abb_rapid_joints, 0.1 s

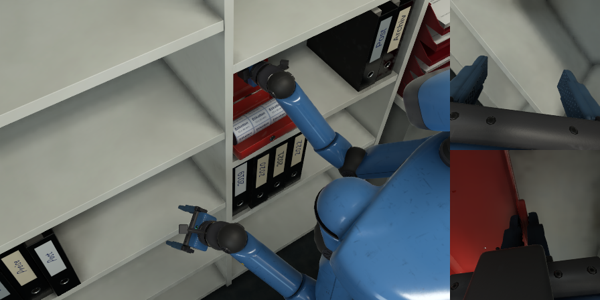R joints -29 41 95 -28 -65 -70, 747 42 1117, 97 4 -24, 24 1 97, 12. L joints 32 -11 136 9 -70 -163, 462 418 880, 76 31 -56, 57 -74 36, 94. Torso joints 552. Camera -242 708 2214, 51 -33 -79, -55 -84 -1
T_ROB_R: MoveAbsJ [-28.8,41.4,94.8,-28.3,-64.5,-70.1], vmax, fine, tool0;
T_ROB_R: g_MoveTo 11.6;
T_ROB_L: MoveAbsJ [32.2,-10.7,136.0,8.7,-70.2,-162.8], vmax, fine, tool0;
T_ROB_L: g_MoveTo 94.0;
Set_torso [551.6];

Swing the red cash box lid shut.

T_ROB_R: MoveAbsJ [-30.2,38.1,100.5,-29.6,-66.3,-70.5], vmax, fine, tool0;
T_ROB_R: g_MoveTo 8.6;
T_ROB_L: MoveAbsJ [32.1,-10.6,135.9,8.7,-70.3,-162.7], vmax, fine, tool0;
